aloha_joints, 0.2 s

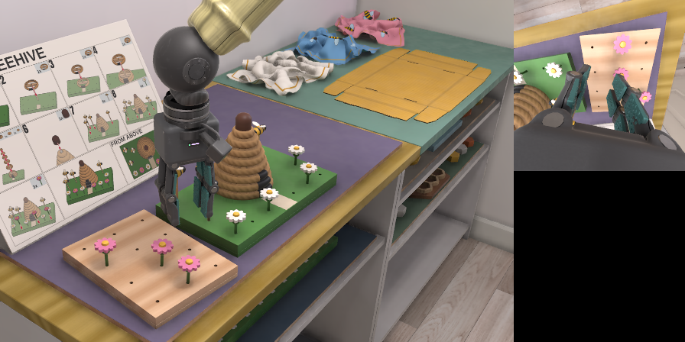R joints 141 2 30 102 -31 -47 87, 713 7 890, 2 -4 -100, 68 73 -1, 40. Torso joints 495. Camera 350 752 1414, 28 -83 -49, -94 -35 5
[2.463, 0.034, 0.516, 1.786, -0.535, -0.823, 1.524, 0.36, 0.495]

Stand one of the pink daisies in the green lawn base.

[2.429, -0.033, 0.521, 1.714, -0.507, -0.822, 1.573, 0.36, 0.495]
